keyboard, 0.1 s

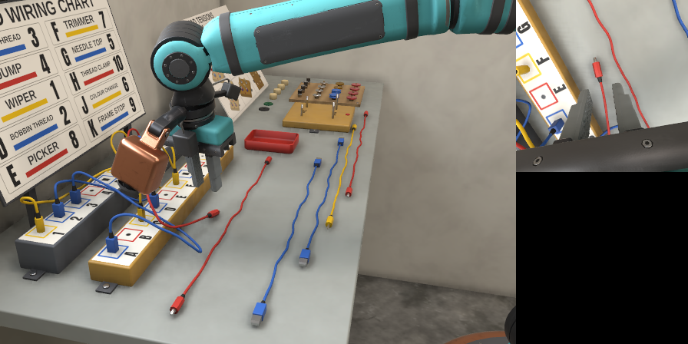R -85 369 783, 10 98 18, 88 0 -47, 26. Base. Camera 455, 0 41 91, 100 0 0

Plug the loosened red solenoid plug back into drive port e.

> f9 w3 i1 q2 x1
